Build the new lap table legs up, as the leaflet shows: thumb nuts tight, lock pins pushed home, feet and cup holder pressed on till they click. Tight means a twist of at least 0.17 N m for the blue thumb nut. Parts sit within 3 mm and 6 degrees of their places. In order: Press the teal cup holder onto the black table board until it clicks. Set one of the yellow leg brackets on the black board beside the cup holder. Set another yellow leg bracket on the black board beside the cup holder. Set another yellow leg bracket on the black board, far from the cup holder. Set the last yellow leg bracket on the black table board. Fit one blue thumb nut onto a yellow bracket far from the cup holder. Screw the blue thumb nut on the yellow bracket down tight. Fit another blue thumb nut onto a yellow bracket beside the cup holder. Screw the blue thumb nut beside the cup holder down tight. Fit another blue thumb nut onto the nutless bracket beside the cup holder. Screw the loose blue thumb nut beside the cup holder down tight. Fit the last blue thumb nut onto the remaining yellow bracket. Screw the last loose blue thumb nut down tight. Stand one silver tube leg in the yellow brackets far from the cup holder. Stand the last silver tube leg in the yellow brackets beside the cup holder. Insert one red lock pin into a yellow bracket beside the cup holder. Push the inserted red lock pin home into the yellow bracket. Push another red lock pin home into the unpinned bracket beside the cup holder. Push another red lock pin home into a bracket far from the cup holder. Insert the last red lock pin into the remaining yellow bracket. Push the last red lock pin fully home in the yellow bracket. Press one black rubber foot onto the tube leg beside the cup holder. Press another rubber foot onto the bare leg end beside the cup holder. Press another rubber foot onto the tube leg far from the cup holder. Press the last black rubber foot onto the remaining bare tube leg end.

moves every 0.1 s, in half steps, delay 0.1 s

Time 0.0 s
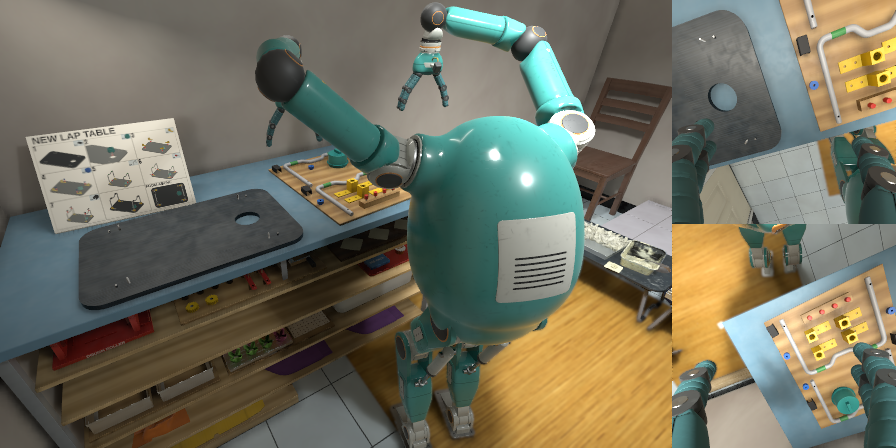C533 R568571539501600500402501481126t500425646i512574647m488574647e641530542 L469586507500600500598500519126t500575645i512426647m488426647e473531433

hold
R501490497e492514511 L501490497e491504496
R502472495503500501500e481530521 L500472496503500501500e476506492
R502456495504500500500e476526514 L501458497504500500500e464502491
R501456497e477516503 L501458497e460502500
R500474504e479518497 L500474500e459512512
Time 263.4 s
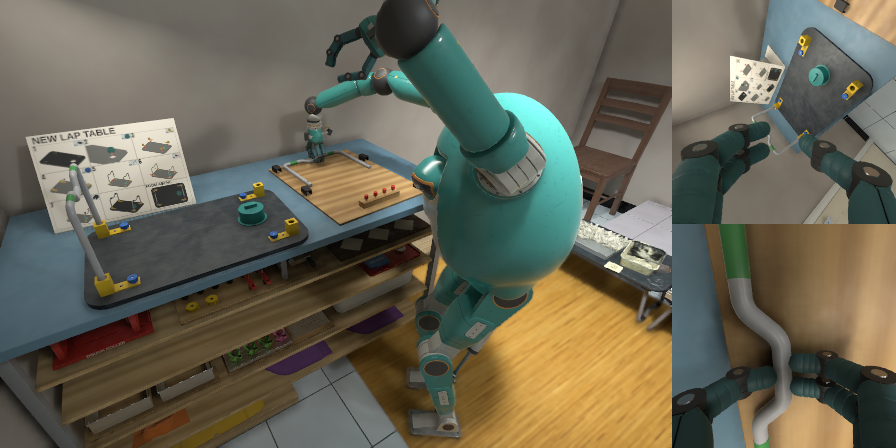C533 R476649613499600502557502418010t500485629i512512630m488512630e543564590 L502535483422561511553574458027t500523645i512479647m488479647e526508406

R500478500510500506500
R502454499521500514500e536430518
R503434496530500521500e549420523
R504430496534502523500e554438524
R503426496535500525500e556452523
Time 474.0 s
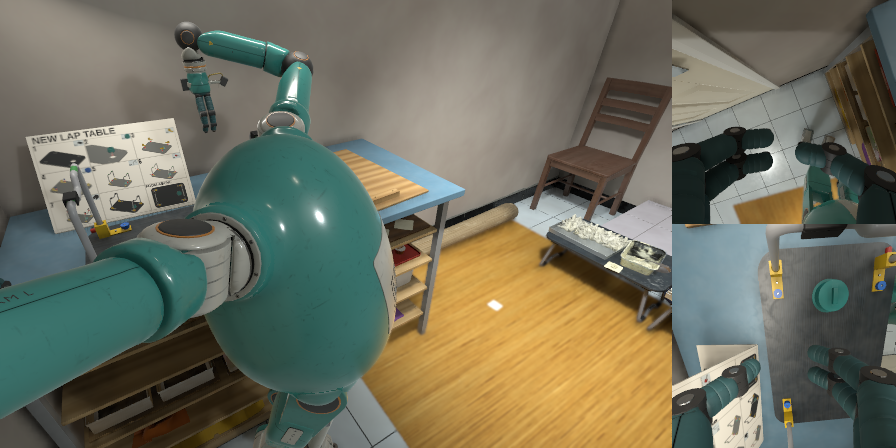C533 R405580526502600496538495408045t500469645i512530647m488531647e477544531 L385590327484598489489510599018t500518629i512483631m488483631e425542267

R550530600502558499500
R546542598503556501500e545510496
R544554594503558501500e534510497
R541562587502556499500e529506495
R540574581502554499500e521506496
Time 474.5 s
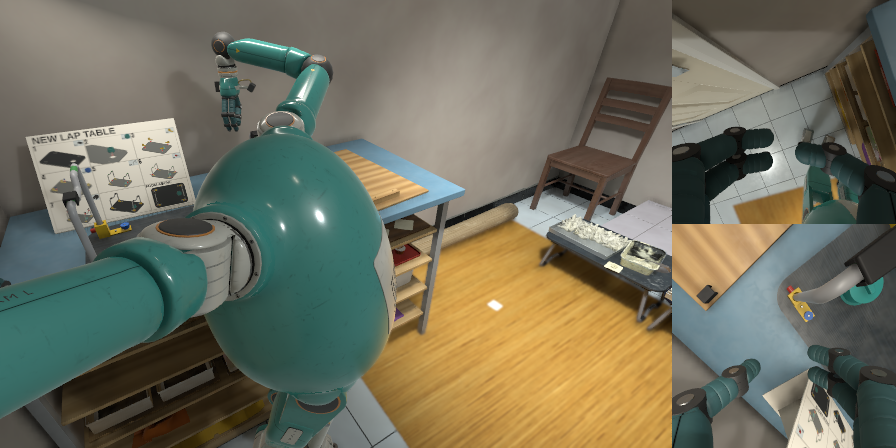C533 R418592552501600496483496401045t500469645i512530647m488531647e488546530 L385590327484598489489510599018t500518629i512483631m488483631e425542267

R536578578503552501500
R536582576502550499500
R534582573502548499500
R534584573502544499500
R534586573500542500500
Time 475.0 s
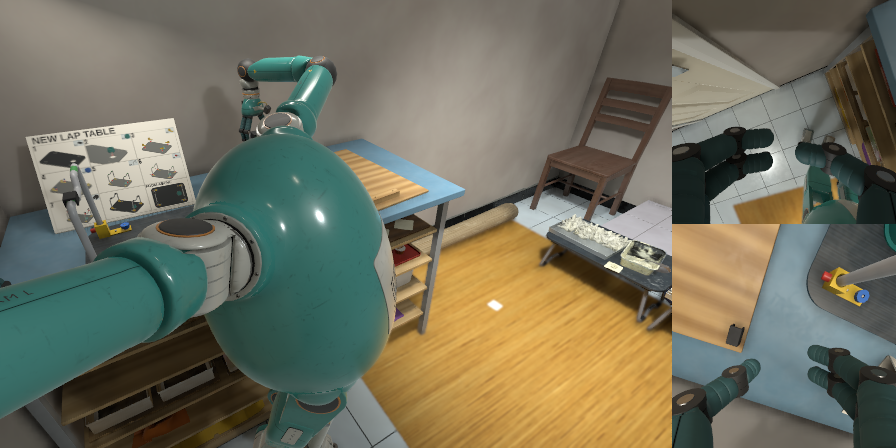C533 R428614573500600497440498420045t500469645i512530647m488531647e487547530 L385590327484598489489510599018t500518629i512483631m488483631e426542267

R532586569501538502500
R531582563503534501500
R524568548502524499500
R513548531502514499500
R505526515
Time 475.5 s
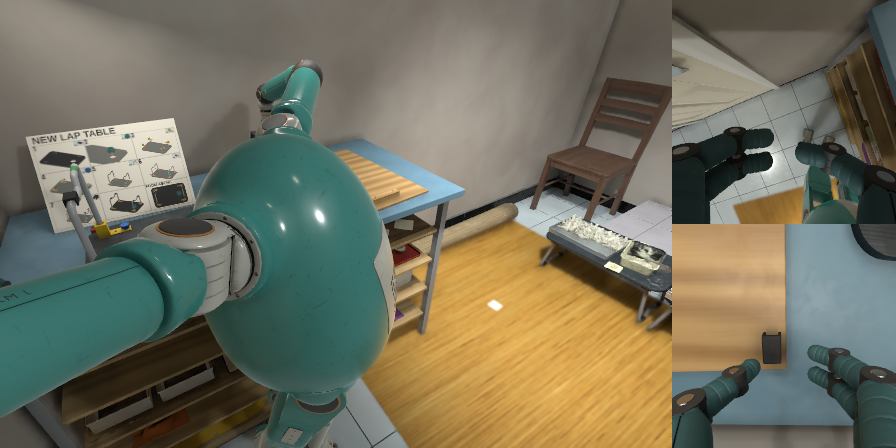C533 R436635589500600497419498442045t500469645i512530647m488531647e476550533 L385590327484598489489510599018t500518629i512483631m488483631e426542267

R503508505
hold
hold
R503512496t500503501i500495500m500496500
R506524495502500499500t500504501i500494500m500495500
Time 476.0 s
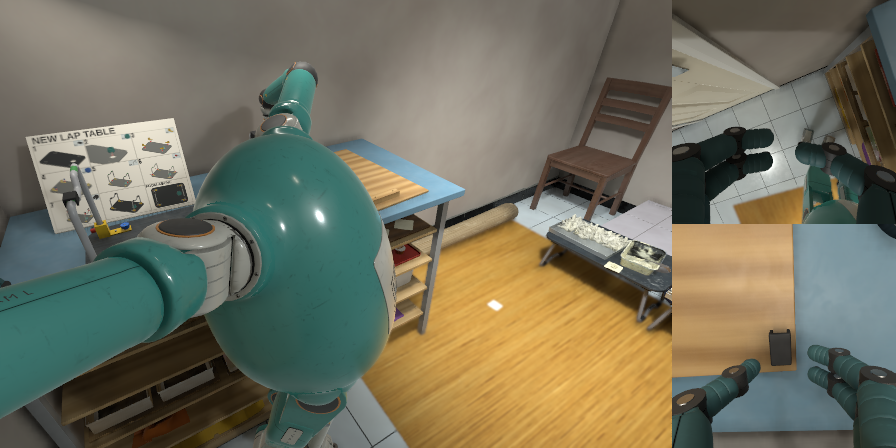C533 R437637591499600498418499443045t500469645i512530647m488530647e475550533 L385590327484598488489510599018t500518629i512483631m488483631e426542267

R506530495m500495500
R504530498502502499500t500505500i500494500m500495500
R502526499t500506500i500494500m500495500
R500518500t500506500i500494500m500495500
R500508500t500506500i500494500m500495500
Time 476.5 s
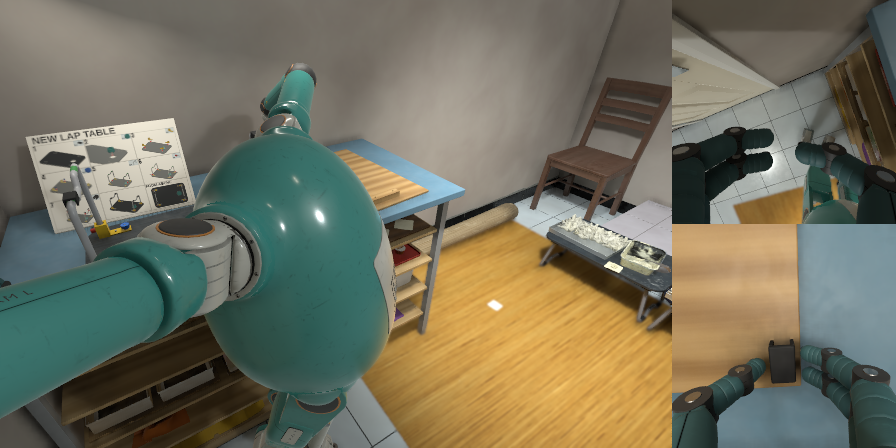C533 R438645590500600499417500444030t500476646i512522647m488523647e473552534 L385590327484598488489510599018t500518629i512483631m488483631e425542267

Rt500506500i500494500m500495500
R500500500t500506500i500494500m500495500
Rt500500499i500499500m500495500
Rt500508497i500494497m500495498
Rt500520491i500484493m500486494
